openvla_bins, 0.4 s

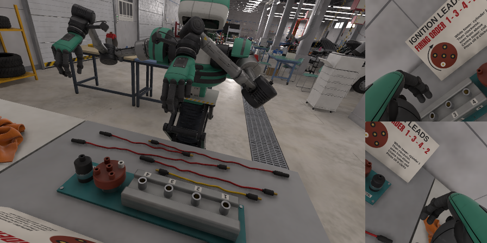R -417 -189 666, -15 86 49, -26 44 -86, 39, tips 15 19 125, 24 72 126, 6 73 125, -10 40 66, -22 39 60. L -29 -48 507, -7 88 47, 26 -43 86, 38, tips 15 -19 124, 24 -72 126, 6 -73 125, -10 -40 66, -21 -39 60. Base. Camera 523, 11 -87 -48

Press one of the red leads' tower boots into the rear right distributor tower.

144 185 156 131 125 133 66 128 134 126 128 122 127 128 123 127 128 128 127 128 128 127 147 170 184 126 131 121 65 128 121 126 128 134 127 128 133 127 128 128 127 128 128 127 128 128 128
